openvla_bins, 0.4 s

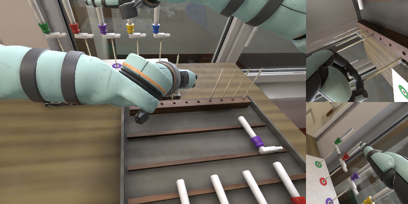R -92 -180 353, -30 41 86, -66 -74 13, 25, tips 46 87 63, 22 121 81, 3 129 86. L 62 -67 399, -10 -29 95, -100 2 -9, 0, tips 15 -32 90, 16 -44 92, 6 -37 56. Base. Head -9 23. Camera 373, 6 -70 -71

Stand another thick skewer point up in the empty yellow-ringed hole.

128 128 128 128 128 128 79 128 128 128 128 128 128 128 128 128 54 118 127 132 87 86 1 128 127 128 129 129 128 128 128 127 128 128 128 128 128
